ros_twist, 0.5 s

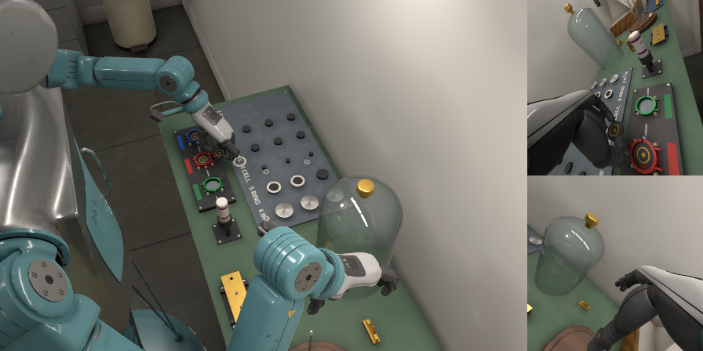R 478 -284 218, 0 0 -100, 100 0 0, 96, tips 15 -12 123, 21 106 124, 4 106 125. L 397 227 40, -2 0 -100, -67 74 1, 16, tips 17 -24 106, 17 -68 108, 7 -44 69. Base. Camera 261 -584 955, 18 61 -77, 94 -33 -4

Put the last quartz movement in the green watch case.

right_twist: {linear: {x: 0.000, y: 0.000, z: 0.000}, angular: {x: 0.00, y: 0.00, z: 0.00}}
right_gripper: {position: 0.096}
right_thumb: {thumb_x: 0.000, thumb_y: 0.000, thumb_z: 0.000}
right_index: {index_x: 0.000, index_y: 0.000, index_z: 0.000}
right_middle: {middle_x: 0.000, middle_y: 0.000, middle_z: 0.000}
left_twist: {linear: {x: -0.028, y: -0.039, z: 0.000}, angular: {x: -0.02, y: 0.11, z: -1.03}}
left_gripper: {position: 0.014}
left_thumb: {thumb_x: 0.000, thumb_y: 0.000, thumb_z: 0.000}
left_index: {index_x: 0.000, index_y: 0.000, index_z: 0.000}
left_middle: {middle_x: 0.000, middle_y: 0.000, middle_z: 0.000}
cmd_vel: {linear: {x: 0.000, y: 0.000}, angular: {z: 0.000}}
